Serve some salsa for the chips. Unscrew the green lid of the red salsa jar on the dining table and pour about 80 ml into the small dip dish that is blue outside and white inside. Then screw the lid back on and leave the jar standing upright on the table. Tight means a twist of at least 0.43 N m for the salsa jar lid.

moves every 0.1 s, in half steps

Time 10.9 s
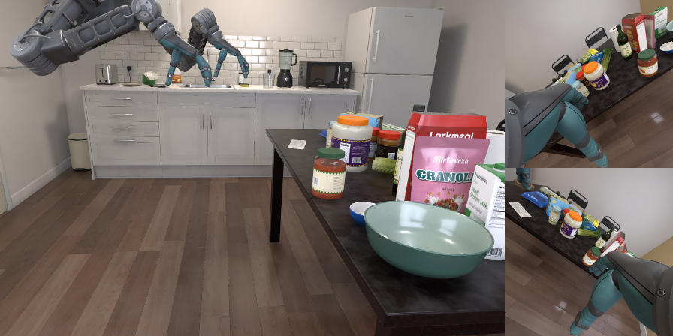C518 R454520523500600501599500510096t515488623i521606624m504606625r487607622e346502517 L482517608501600500400501490096t515512623i521394624m504394625r487393622e423503684

hold
B500497500
B500490500
B500479500
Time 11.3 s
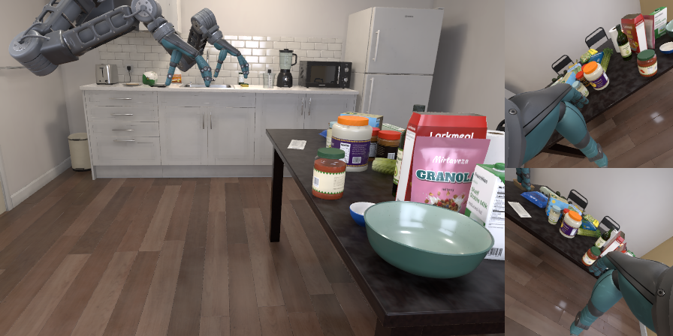C518 R454520521500600501599500510096t515488623i521606624m504606625r487607622e346502516 L482517606501600500400501490096t515512623i521394624m504394625r487393622e423503683

B500467500
B500457500
B500448500
B499441500
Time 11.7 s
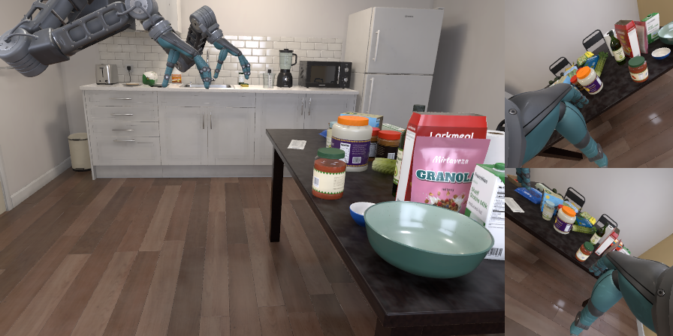C518 R456520503500600501599500510096t515488623i521606624m504606625r487607622e348502500 L484517588501600500400501490096t515512623i521394624m504394625r487393622e425503667

B499435499
B500430499
B500427500
B500426500
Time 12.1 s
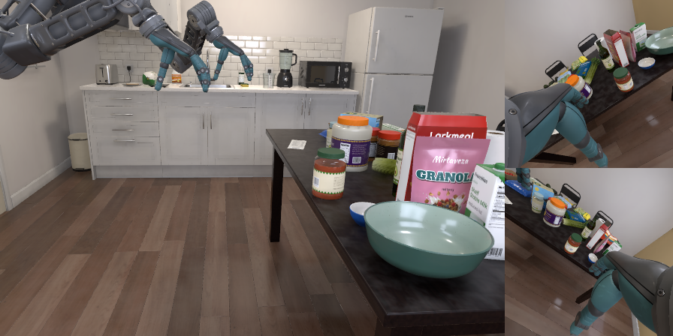C518 R458520474500600500599500510096t515488623i521606624m504606625r487607622e350502473 L486517560501600500400501490096t515512623i521394624m504394625r487393622e427503640

B500428500
B500430499
B499434500
B499440500
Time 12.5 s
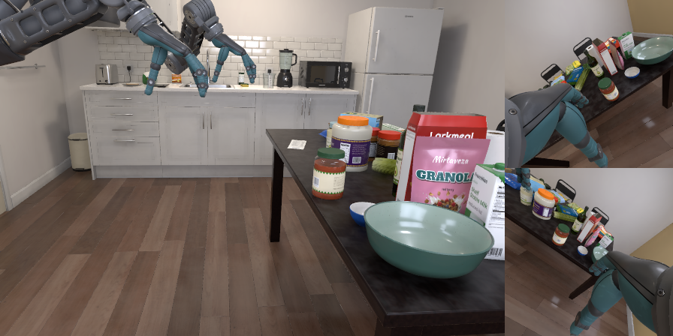C518 R461520446500600500600500510096t515488623i521606624m504606625r487607622e352502444 L489517531501600500400501490096t515512623i521394624m504394625r487393622e430503611

B500448500
B500457500
B500466500
B500476500
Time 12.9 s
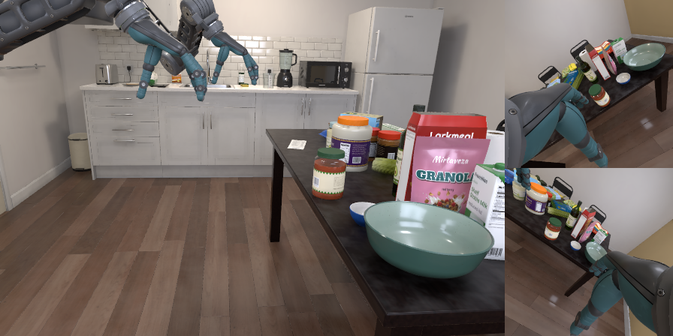C518 R462520430500600500600500510096t515488623i521606624m504606625r487607622e354502426 L490517515501600500400501490096t515512623i521394624m504394625r487393622e432503593

B500488499
B500497495
B500501482
B500500465
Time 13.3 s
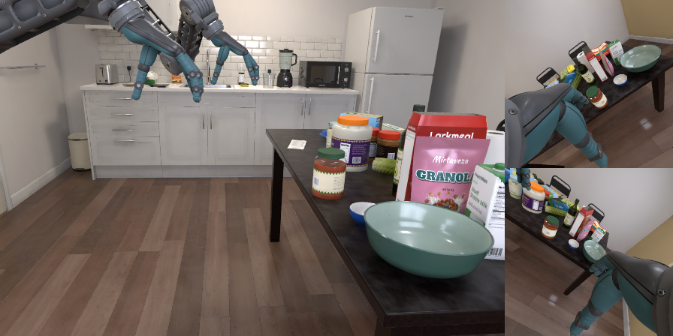C518 R459520426500600501600500507096t515488623i521606624m504606625r487607622e352502423 L490517510501600500400501493096t515512623i521394624m504394625r487393622e433503589

B500500447
B500499436
B500500430
B500499430
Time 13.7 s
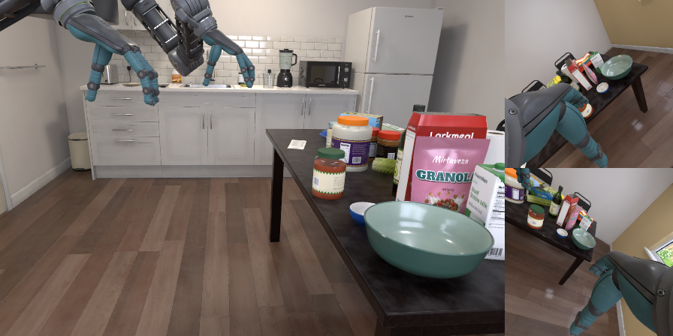C518 R441520412500600501599500489096t515488623i521606624m504606625r487607622e336502428 L486517490501600500401501511096t515512623i521394624m504394625r487393622e443503578

B500500435
B500500446
B500500461
B500500480
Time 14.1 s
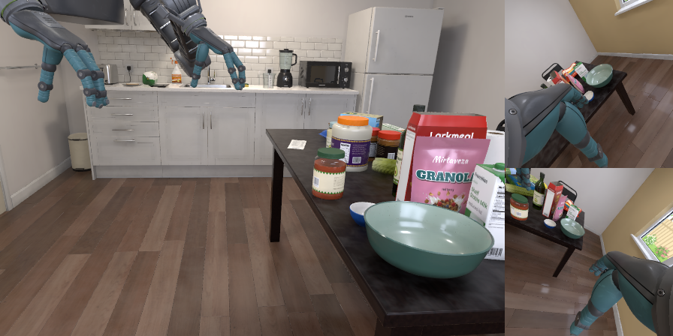C518 R425520404500600501597500475096t515488623i521606624m504606625r487607622e322502436 L480517474501600500403501525096t515512623i521394624m504394625r487393622e451503567

hold
hold
hold
hold
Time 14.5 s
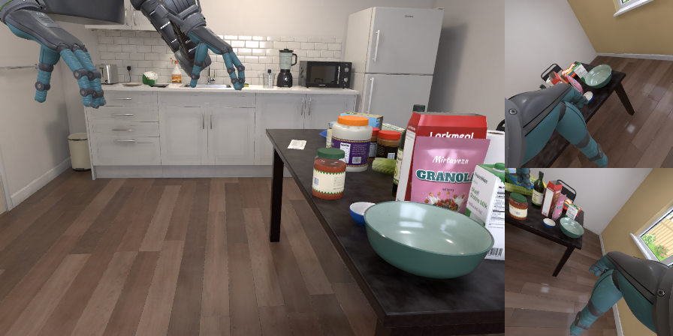C518 R424520404500600501597500475096t515488623i521606624m504606625r487607622e321502436 L480517474501600500403501525096t515512623i521394624m504394625r487393622e451503566

hold
hold
R500506500 L500506500
R500514500e500514500 L500514500e500514500
R500524500e500526500 L500524500e500526500
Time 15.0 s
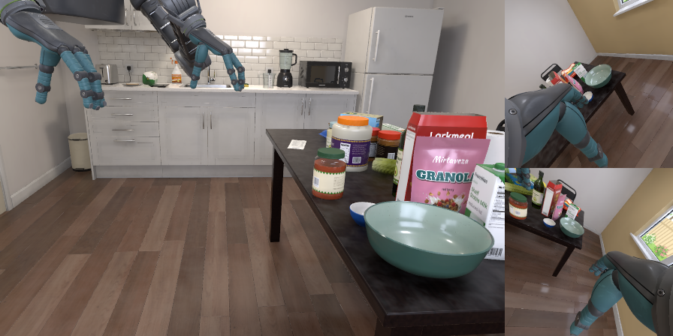C518 R425521404500600501597500475096t515488623i521606624m504606625r487607622e321503436 L480518474501600500403501525096t515512623i521394624m504394625r487393622e451504566

R500532500e500538498 L500532500e502536498
R500538500e500540500 L500538500e500540500
R500548500e498544502 L500548500e500546502
R500556500e497544506 L500556500e497548504
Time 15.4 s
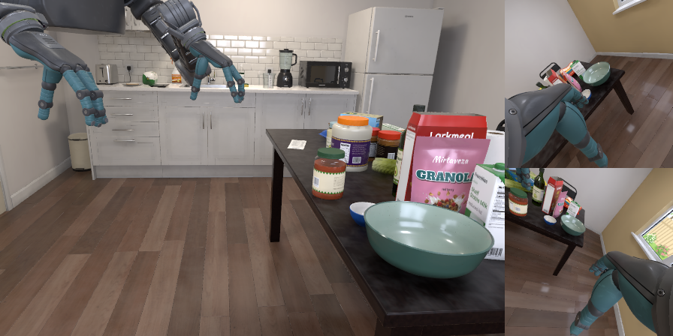C518 R425529404500600501597500475096t515488623i521606624m504606625r487607622e321511436 L480526474501600500403501525096t515512623i521394624m504394625r487393622e451512566

R500552500e497544504 L500552500e498546502
R500548500e500544502 L500548500e498544502
R500544500e500544502 L500544500e500544500
R500542500e500544500 L500542500e500544500
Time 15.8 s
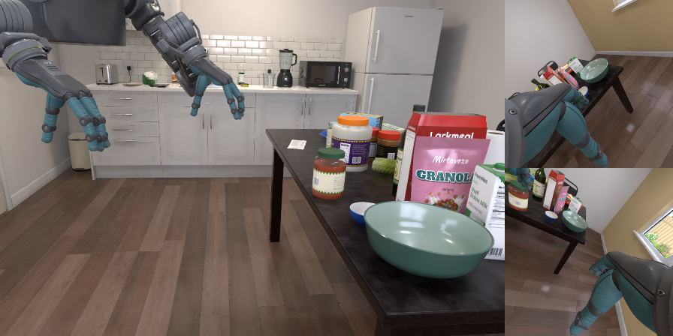C518 R425539404500600501597500475096t515488623i521606624m504606625r487607622e321520437 L480536474501600500403501525096t515512623i521394624m504394625r487393622e451521567

R500540500e500544500 L500542500e500544500
R500540500e500544498 L500540500e500542500
R500544500e500544500 L500544500e500544500
R500544500e500544500 L500544500e500544500
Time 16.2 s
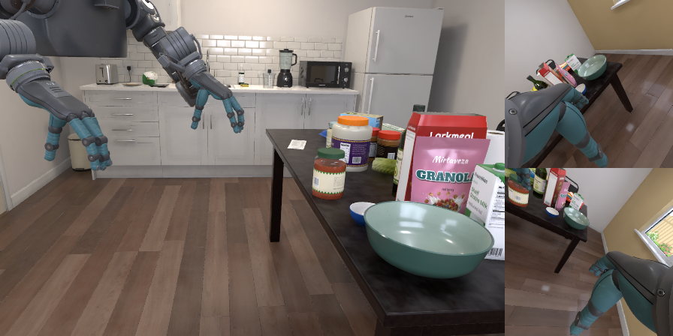C518 R425548404500600501597500475096t515488623i521606624m504606625r487607622e321528437 L480544474501600500403501525096t515512623i521394624m504394625r487393622e451530567

R500546500e500544500 L500546500e500544500
R500544500e500544500 L500544500e500544500
R500542500e500544498 L500542500e502544500
R500542500e500544500 L500544500e500544500
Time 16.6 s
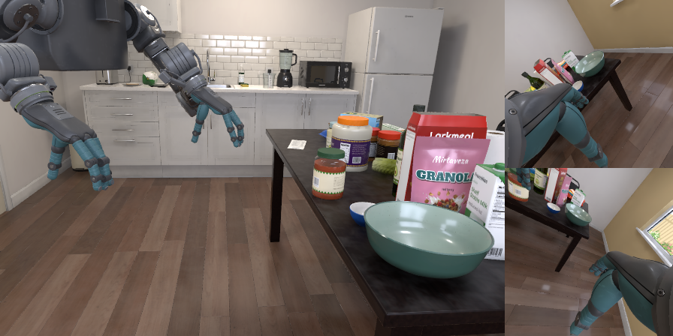C518 R424557404500600501597500475096t515488623i521606624m504606625r487607622e321537437 L480554474500600500403501525096t515512623i521394624m504394625r487393622e451539567

R500542500e500544500 L500542500e500544500
R500546500e500544502 L500546500e500544500
R500544500e500544500 L500542500e500544500
R500544500e500544500 L500544500e500544500
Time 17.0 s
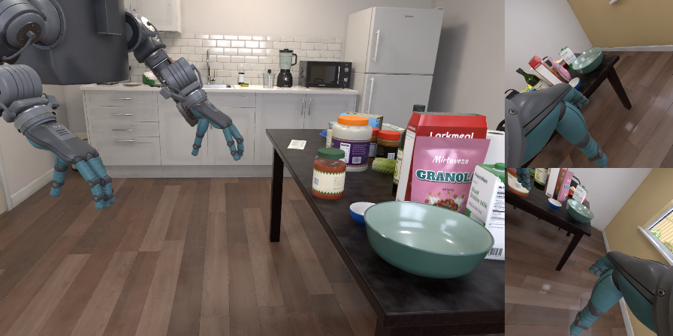C518 R424566404500600501597500475096t515488623i521606624m504606625r487607622e321546437 L480563474501600500403501525096t515512623i521394624m504394625r487393622e451548567

R500544500e500544500 L500544500e500544500
R500544500e500544500 L500546500e500544500
R500544500e500544500 L500542500e500544500
R500544500e500544500 L500544500e500544500
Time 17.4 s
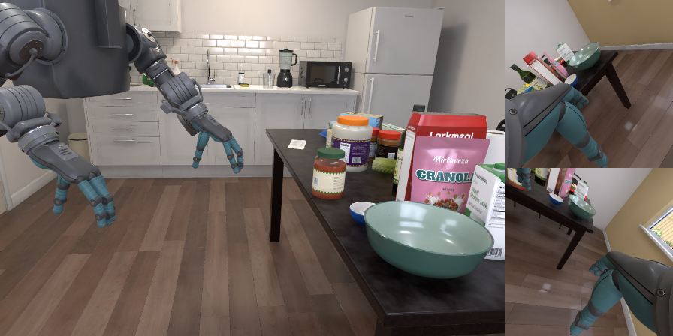C518 R424575404500600501597500475096t515488623i521606624m504606625r487607622e321555437 L480571474501600500403501525096t515512623i521394624m504394625r487393622e451556567

R500544500e500544500 L500544500e500544500
R500542500e500544498 L500542500e500544500
R500542500e500544498 L500542500e500544500
R500542500e500544498 L500542500e500544500
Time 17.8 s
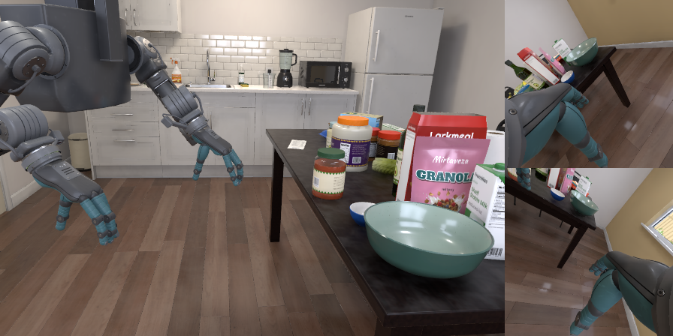C518 R424583404500600501597500475096t515488623i521606624m504606625r487607622e321564437 L480580474501600500403501525096t515512623i521394624m504394625r487393622e451565567

R500540500e500544498 L500540500e502542498
R500532500e503544494 L500532500e505540497
R500522500e503534494 L500524500e503532496
R500514500e502520498 L500514500e500518498
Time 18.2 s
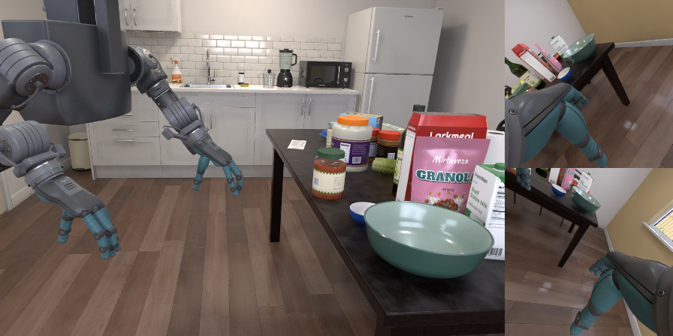C518 R424590404500600501597500475096t515488623i521606624m504606625r487607622e321572436 L480587474500600500403501525096t515512623i521394624m504394625r487393622e451573566

R500506500
hold
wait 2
Li500499500
Lt500505498i500493497m500497498r500499500
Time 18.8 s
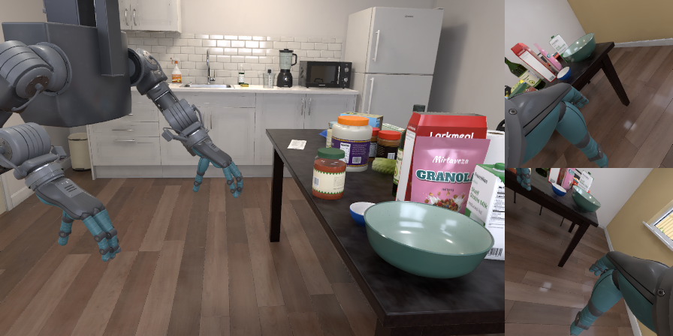C518 R424591404500600501597500475096t515488623i521606624m504606625r487607622e321573436 L480588474501600500403501525096t515512623i521394624m504394625r487393622e451574566

Lt500513494i500487493m500489494r500493496
Lt501519489i500481488m500485491r500487492
Lt500518487i500482486m500480485r500484489
Lt499512489i500487489m500486489r500484488
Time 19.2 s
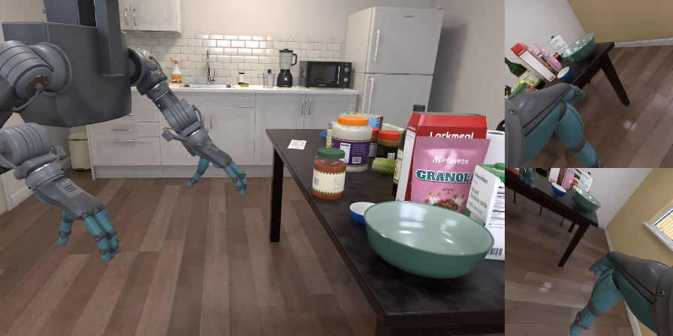C518 R424591404500600501597500475096t515488623i521606624m504606625r487607622e321573436 L480588474501600500403501525096t516532611i521375612m504375613r487379613e451574566

Lt499506494i500493492m500491492
Lt500503496r500493494
Li500499498
R504500499500502500500 L505500507498498500500t500495505i500504504m500505504r500505504
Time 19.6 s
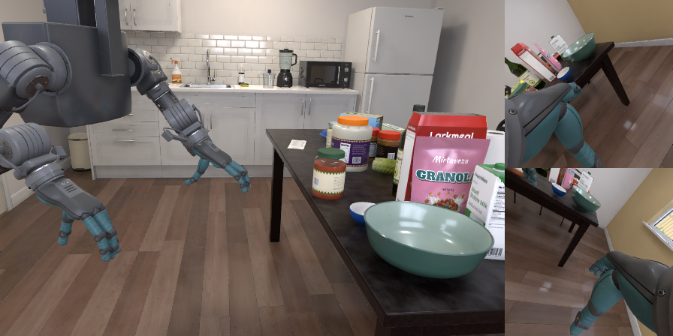C518 R424591404500600501597500475096t515488623i521606624m504606625r487607622e321573436 L480588474501600500403501525096t515536606i521371607m504370608r487370605e451574566

R513496494500506500500 L516498527492496499500t500495505r500505505
R528492488500512500500 L535496553484494498500t500496504m500505504r500505504
R545486482500518500500 L553496582475490494500t500497502i500505504m500504504r500504503
R557480482500524500500 L564494602469486494500t500497502m500504504
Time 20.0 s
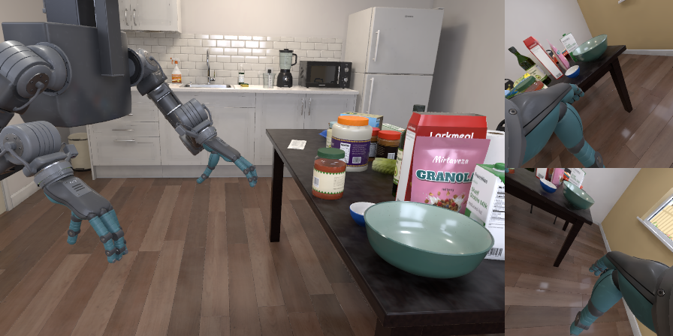C518 R431589401500600501594500466096t515488623i521606624m504606625r487607622e327575432 L488587486504599487402506519096t515531612i521377613m504376614r487376611e450576578

R565472485500526500500 L570496609465482493500t500497502e471508635
R568466489500528500500 L570496609463482493500m500501500r500501501e463500632
R569458496498528500500 L570496607461482492500t500496502i500504502m500502500e454494629
R570452502498530500500 L570496605459482492500t500501499i500501500m501500500e445490618
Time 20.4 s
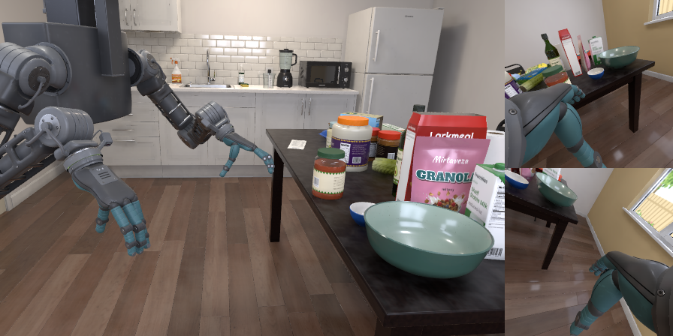C518 R444581400500600500586500448096t515488623i521606624m504606625r487607622e343579421 L502585507511592462401514505096t515527614i521380615m504379615r487378612e443577604

R571446512500532500500 L572498603457480490500t500498501i500502501m500501500e441484607
R568442520500532498500 L573502599457478490500t500488506i500507503m500504502e437484590
R561436527500532498500 L570502593455478490500t501476511i500514506m500508503e438486570
R548440531500530500500 L562504579457480492500t501472510i499516506m500509503
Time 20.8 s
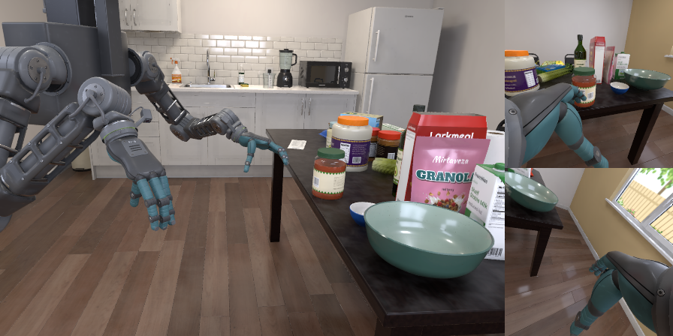C518 R457570404500600500572500430096t515488623i521606624m504606625r487607622e366578412 L517585526524575439403519485096t516512621i521390619m504385618r487378612e431574623

R536446529500526500500e588478474 L550504562463484493500t500511495i500492497m500496499
R528454528500520500500e555446441 L540502546471486494500
R521460525500518500500e523392394 L535504537473486494500
R513464522500518500500e510360382 L532506533475488494500
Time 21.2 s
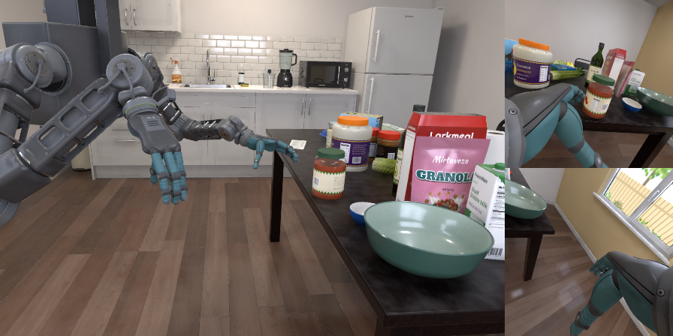C518 R463561409500600500560500420096t515488623i521606624m504606625r487607622e379566401 L526585535534560427406519472096t515526615i521380615m504379616r487378612e423575627

R507466521500520500500e514358403 L530506528475488494500t500502498i500499499
R509466525502518498500e522370430 L532504531475488494500
R507468525502518498500e525380451 L530506528475488494500
R503470521502518500500e523392465 L527506522475488494500
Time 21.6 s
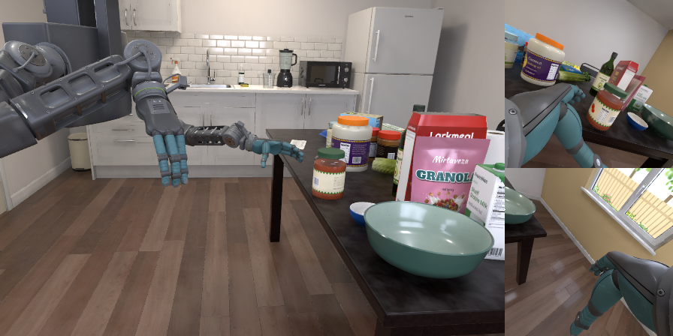C518 R464554414500600499549499413096t515488623i521606624m504606625r487607622e383540385 L532585541541545421409516462096t515526614i521379615m504379616r487378612e418579623

R499472520502518500500e522398475 L524506517477488495500
R497474520502516500500e519408482 L524506517477488495500
R497474522502516500500e521416491 L524506517477488495500
R495474522502516500500e521418497 L524506514477488495500
